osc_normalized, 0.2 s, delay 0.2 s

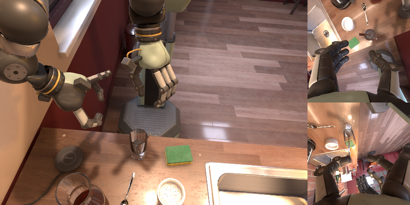R 651 -131 1180, -23 51 -83, -97 -11 20, 36, tips 0 -27 129, 23 103 129, 0 26 131, -23 103 129. L 625 2 1223, 32 11 -94, -48 -83 -27, 50, tips 0 35 145, 23 -33 146, 0 -33 147, -23 -33 146. Camera 963 5 1619, -62 1 -78, -6 100 6

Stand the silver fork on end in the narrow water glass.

done
